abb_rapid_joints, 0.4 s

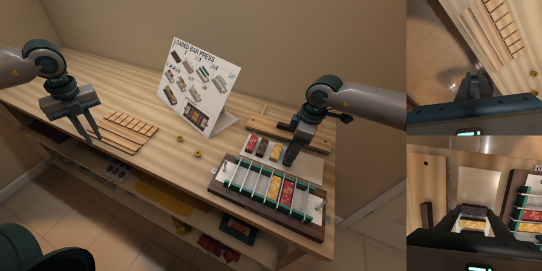R joints 88 33 -95 96 -92 84 -14, 628 -157 37, 0 0 -100, -98 22 1, 81. L joints 126 85 -123 122 -86 91 90, 429 490 125, 0 0 -100, 80 -59 0, 20. Torso joints 696. Base. Camera 132 25 563, 67 20 -72, 29 -96 0
T_ROB_R: MoveAbsJ [87.8,32.9,-94.9,96.3,-92.4,84.0,-13.8], vmax, fine, tool0;
T_ROB_R: g_MoveTo 80.8;
T_ROB_L: MoveAbsJ [126.0,84.6,-122.6,122.0,-85.8,90.9,90.0], vmax, fine, tool0;
T_ROB_L: g_MoveTo 19.7;
Set_torso [696.1];
Set_base [0.0,0.0,0.0];

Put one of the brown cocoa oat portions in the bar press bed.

T_ROB_R: MoveAbsJ [91.3,38.0,-91.7,106.6,-88.9,85.7,-9.4], vmax, fine, tool0;
T_ROB_R: g_MoveTo 76.8;
T_ROB_L: MoveAbsJ [126.1,84.7,-122.6,122.2,-85.8,90.9,90.1], vmax, fine, tool0;
Set_base [0.1,0.0,0.0];
